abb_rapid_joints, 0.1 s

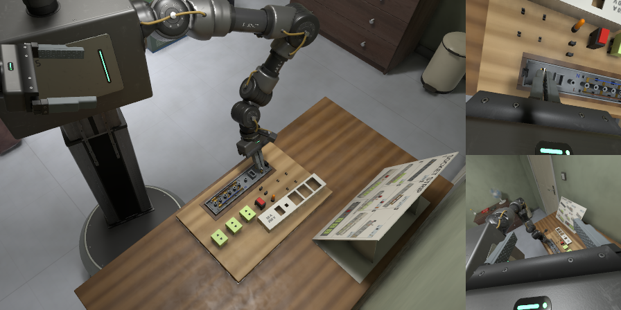R joints 103 32 -48 143 -50 -1 -37, 310 23 692, 7 95 -29, 99 -10 -8, 110. L joints 39 78 -119 121 20 -48 -82, 258 472 65, 40 12 -91, 29 -96 1, 5. Torso joints 885. Camera 862 21 1157, -51 29 -81, 45 89 3
T_ROB_R: MoveAbsJ [102.8,32.1,-47.7,142.7,-49.9,-0.7,-37.3], vmax, fine, tool0;
T_ROB_R: g_MoveTo 110.0;
T_ROB_L: MoveAbsJ [38.6,78.2,-119.3,120.6,20.0,-47.6,-82.0], vmax, fine, tool0;
T_ROB_L: g_MoveTo 4.6;
Set_torso [884.8];

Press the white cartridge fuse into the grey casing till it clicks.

T_ROB_R: MoveAbsJ [102.8,32.1,-47.7,142.7,-49.9,-0.6,-37.4], vmax, fine, tool0;
T_ROB_L: MoveAbsJ [38.2,77.8,-119.4,120.1,20.6,-47.4,-82.1], vmax, fine, tool0;
T_ROB_L: g_MoveTo 0.0;
